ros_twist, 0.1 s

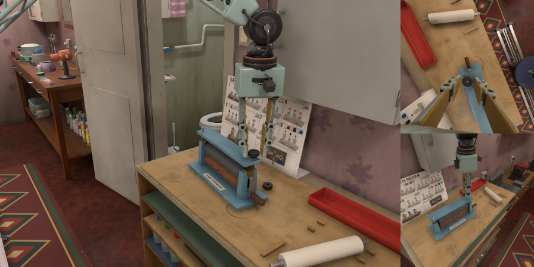R 802 -523 187, 0 0 -100, -83 56 0, 42. Base. Camera 151 -1112 591, 56 73 -38, 79 -61 0

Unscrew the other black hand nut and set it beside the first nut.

twist: {linear: {x: 0.000, y: 0.000, z: 0.000}, angular: {x: 0.00, y: 0.00, z: -1.51}}
gripper: {position: 0.042}
cmd_vel: {linear: {x: 0.000, y: 0.000}, angular: {z: 0.00}}
